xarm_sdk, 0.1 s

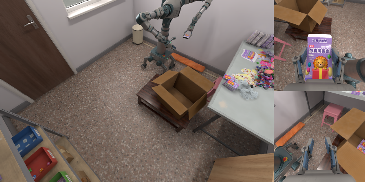R 349 -350 809, 67 48 -57, 59 -81 0, 37. L 346 -27 823, 8 -76 -64, -99 -12 2, 71. Base. Camera 750 -1582 1682, -36 43 -83, 78 63 -1
right.set_servo_cartesian([349.3, -350.1, 809.1, 179.9, -55.1, 36.0])
right.set_gripper_position(326)
left.set_servo_cartesian([345.9, -26.7, 823.1, 178.6, -49.9, -82.2])
left.set_gripper_position(631)
base.move(0.0, 0.0, 0.0)

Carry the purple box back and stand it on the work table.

right.set_servo_cartesian([349.3, -350.4, 809.0, 179.9, -55.1, 36.0])
left.set_servo_cartesian([345.8, -26.6, 823.2, 178.5, -49.9, -82.1])
left.set_gripper_position(584)
base.move(2.3, 0.0, 0.0)
